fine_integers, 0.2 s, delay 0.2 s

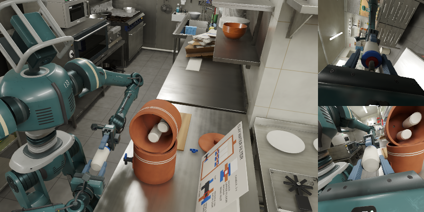R 326 -16 199, -38 92 5, 92 38 0, 48. L 302 42 204, 38 -92 -6, -3 6 -100, 59. Base. Camera 887 -552 919, -42 75 -51, 86 51 4
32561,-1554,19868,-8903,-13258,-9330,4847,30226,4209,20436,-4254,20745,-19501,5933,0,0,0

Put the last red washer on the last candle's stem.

32561,-1550,19953,-8872,-13231,-9357,3894,29923,4824,20446,-4225,20769,-19454,6981,-21,7,1
